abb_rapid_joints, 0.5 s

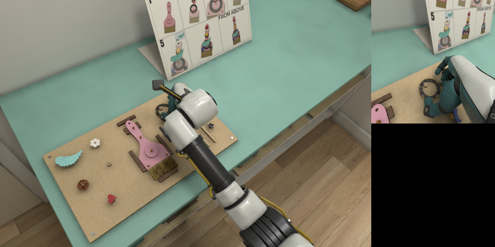R joints 40 20 74 -2 -68 68, 655 -445 28, 41 20 -89, 44 -90 0, 37, tips 15 11 113, 15 82 113, 6 43 75, -10 40 66, -21 39 59. Torso joints 272. Base. Camera 343 -71 670, 29 -48 -83, -76 -64 10
MoveAbsJ [39.5,20.4,73.7,-2.3,-68.0,67.5], vmax, fine, tool0;
g_MoveTo 36.5;
Set_thumb [14.7,11.3,112.6];
Set_index [15.1,82.3,113.1];
Set_middle [6.1,43.4,74.6];
Set_ring [-9.9,40.3,65.8];
Set_little [-21.3,39.3,59.3];
Set_torso [271.9];
Set_base [0.0,0.0,0.0];

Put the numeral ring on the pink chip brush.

MoveAbsJ [39.5,19.9,72.0,-2.8,-66.0,68.5], vmax, fine, tool0;
g_MoveTo 37.1;
Set_thumb [14.3,11.0,112.3];
Set_index [15.3,82.4,113.1];
Set_middle [6.1,43.4,74.2];
Set_ring [-10.1,40.2,65.9];
Set_little [-21.1,39.3,59.7];
